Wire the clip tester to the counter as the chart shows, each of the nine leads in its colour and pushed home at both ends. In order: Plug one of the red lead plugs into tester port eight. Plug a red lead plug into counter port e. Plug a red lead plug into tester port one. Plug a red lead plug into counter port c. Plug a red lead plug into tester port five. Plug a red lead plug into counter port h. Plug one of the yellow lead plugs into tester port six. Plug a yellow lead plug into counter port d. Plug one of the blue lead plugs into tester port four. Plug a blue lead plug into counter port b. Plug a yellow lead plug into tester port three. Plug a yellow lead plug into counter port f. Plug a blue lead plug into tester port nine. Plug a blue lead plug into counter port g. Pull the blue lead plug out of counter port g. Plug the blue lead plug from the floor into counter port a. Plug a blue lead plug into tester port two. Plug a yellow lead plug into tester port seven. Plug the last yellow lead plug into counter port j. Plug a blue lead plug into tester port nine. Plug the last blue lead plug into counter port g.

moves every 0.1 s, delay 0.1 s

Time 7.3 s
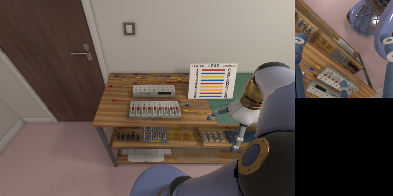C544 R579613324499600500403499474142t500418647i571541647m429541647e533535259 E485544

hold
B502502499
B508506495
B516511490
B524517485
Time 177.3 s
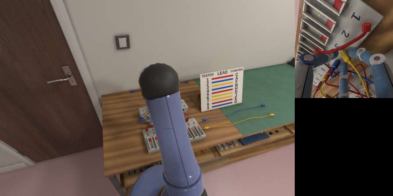C544 R514664364523595481475525594025t500479647i518510647m482510647e506550315 E485544

R500500499
hold
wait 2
Rt500505500i495497500m504498500
hold
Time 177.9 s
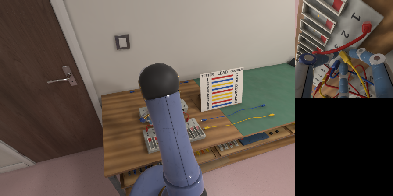C544 R514664364523595481475525594025t500479647i518510647m482510646e506550315 E485544

Rt500505500i495497500m504498500
Rt500505500i495497500m504498500
Rt500505500i495497500m505498500
Rt500505500i499500499m501500500
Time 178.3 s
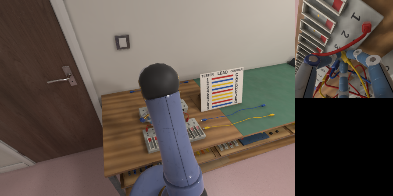C544 R514664364523595481475525594014t500486647i513507647m485508647e506550315 E485544

Rt500506498i490495495m509495496
Rt500512493i480490488m519490489
Rt500517489i474486482m526486482
Rt500512493i478490486m523489486
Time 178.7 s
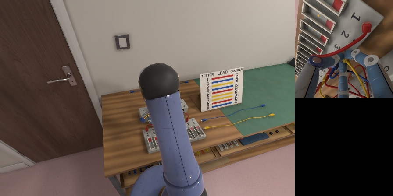C544 R514664364523595481475525594005t500493644i510503646m487505647e506550315 E485544

Rt500511493i477490485m523489485
Rt500512492i476490484m524489484
hold
Rt500512493
Rm525488484
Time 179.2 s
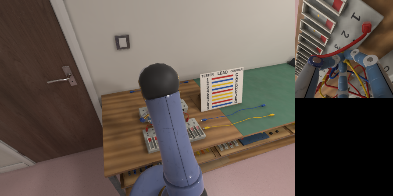C544 R514664364523595481475525594004t500494644i510502646m487505646e506550315 E485544

hold
R500497500500498502500
R501491500501495505500
R502489499503491511500
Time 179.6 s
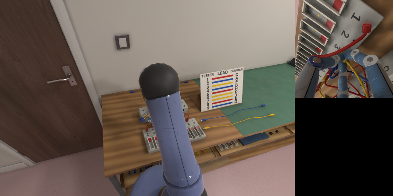C544 R514663364522596481474525593004t500494644i510502646m487505646e507550315 E485544

R502491499505486517500
R503494499507482519500i477490485m524489485
R504496499509481520500
R504497498510481520500
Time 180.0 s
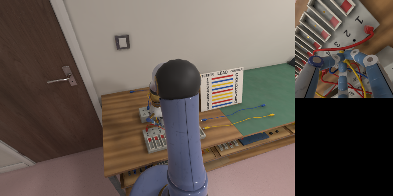C544 R515660364503600491451510587004t500494644i510502646m487505646e517544308 E485544

R505497498511481519500
R505498498512481518500
R505499498514481518500
R506500497515481517500t500511494i478491486m523490486
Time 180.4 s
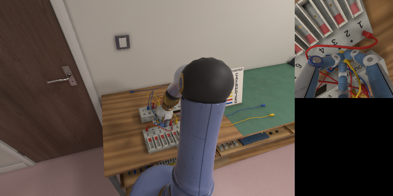C544 R516659364476597504430479568004t500494644i510502646m487505647e528541303 E485544

R507501497516482517500
R506501498514487513500
R503500500507494506500m522490486
R500500500502498502500t500510494i479492487
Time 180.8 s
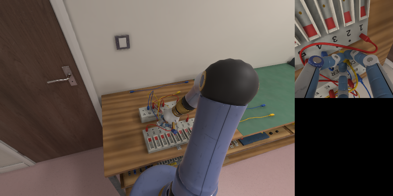C544 R518658364452586517424450541004t500494644i510502646m487505647e538541302 E485544

Rm521490487
Rm521491487
hold
hold
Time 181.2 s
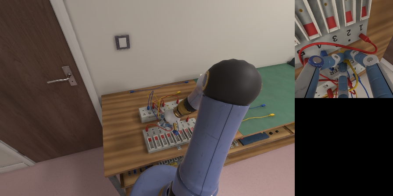C544 R518658364450585517424447539004t500494644i510502646m487505647e539541303 E485544

hold
R500500499
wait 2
R500500500499500500500
hold
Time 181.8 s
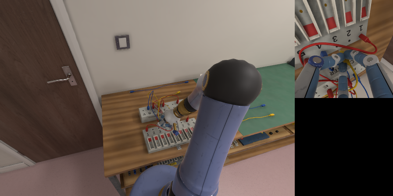C544 R518659363450585517424447539004t500494644i510502646m487505647e539541303 E485544

R500501500
R500506499500500498500
R499510499499500497500
R498509501
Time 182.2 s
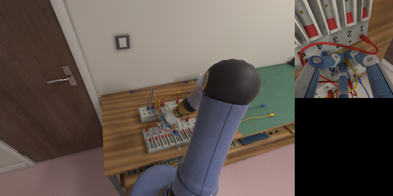C544 R518660363451586517424449540004t500494644i510502646m487505647e539542303 E485544

R498506502
R499505501
R500505500
hold
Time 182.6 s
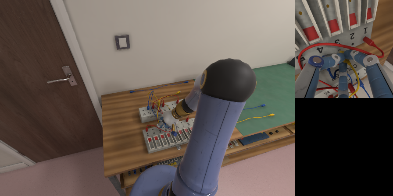C544 R517663364452586516423450540004t500494644i510502646m487505647e539543306 E485544

hold
hold
R499504500m522489486
R499506500
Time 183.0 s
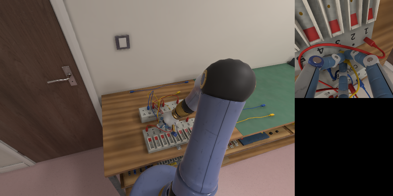C544 R517663364452586516423450540004t500495644i510502646m487505647e540543306 E485544

R499507500
R499508500
R499509500t500510494i478491486e498503507
R499508500
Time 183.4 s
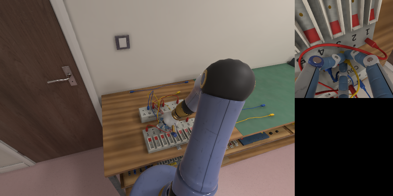C544 R517665364452586516423450540003t500495643i510502646m488506647e540544307 E485544

hold
R498507501t500510494i477490485m523488485
Ri476489484m524487484
Rt500511494i475489484
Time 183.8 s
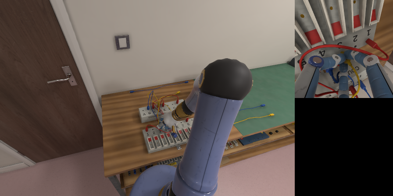C544 R518665364452586516423450540003t500496643i510502646m488506646e539544308 E485544

Ri475489483
R498507501
R498508502
hold
Rt500510494i476490484m523487485
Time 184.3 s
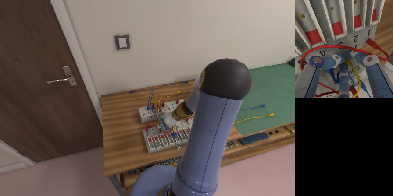C544 R518665364452586516423450540003t500496643i511502646m488507646e539544309 E485544

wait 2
R497504502t500507496i479492487m520488487
R497502502t500497500i490498494m510494494
R497502501t500487503i503505499m498501499
R498502501t500484504i508508501m494504501
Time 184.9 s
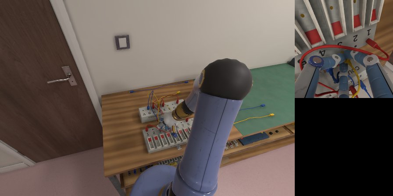C544 R518665364452586516423450540004t500495643i511501646m488506646e539544308 E485544

R498501501t500485503i508509501m493505501
R499499500t500493501i507509501m494505501
R501497500i502504501m498502501
R502495500t500498501i500501500
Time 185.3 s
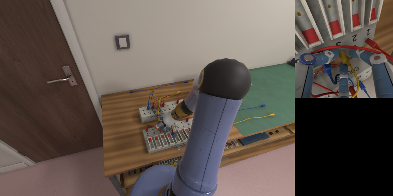C544 R517665364452586516423450540026t500480646i519510646m482510646e539544308 E485544

R504491499t500502500i497498499m504498499
R505489498t500507498i492495497m509495496
R503492498t500501500i500499500m500500499
Rt500498501i502501501m497501501
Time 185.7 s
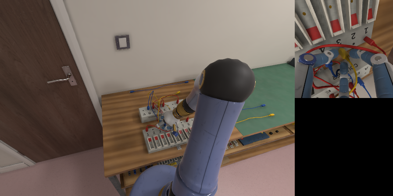C544 R519662363452586516423450540021t500481646i517510645m485509646e538542305 E485544

R500500500
hold
R500501500
R500505499504498503500
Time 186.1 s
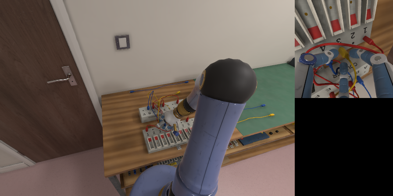C544 R519661363452586516423450540025t500479647i518510646m482510646e538542304 E485544

R500509497507496506500
R500510498507496506500
R499508500506496505500
R499505500
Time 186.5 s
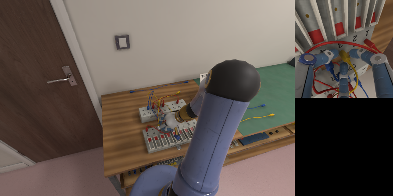C544 R518664363445581521425442531026t500479647i518511646m482510646e543544307 E485544

hold
hold
Rt500501501i498499500m502499500
Rt500504500i496498500m504498500
R499500500m504498500
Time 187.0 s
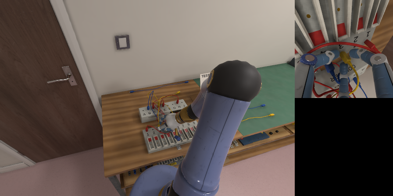C544 R519665363444580522426440529023t500482646i517510646m483510647e544545308 E485544

Rt500504500i496498500m505498500
R500500500501500500500t500504500i496498500m500500499
Rt500504500i496498500m499501499
Rt500504500i496497500
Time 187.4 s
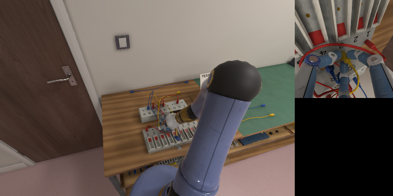C544 R518665363444580522426440529014t500487646i513508647m485509647e544545308 E485544

Ri496497500
Rt500504498i493496496m508495497
Rt500512493i483490488m519489490
R500500500t500519487i474485479m528484481
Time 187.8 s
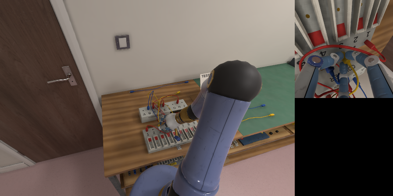C544 R518665363444580522426440529008t500492645i510505646m485507646e545545308 E485544

Rt500519488i472485478m529485479
Rt500517489
Ri473487479
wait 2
R499502500
R499504500
R499507500
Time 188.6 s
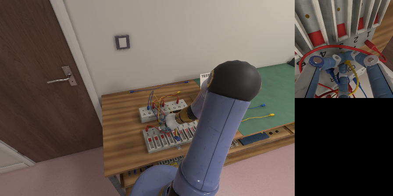C544 R518666363444580522426440529003t500496643i509503645m486506645e545545308 E485544

R498508500
R498508501
hold
hold
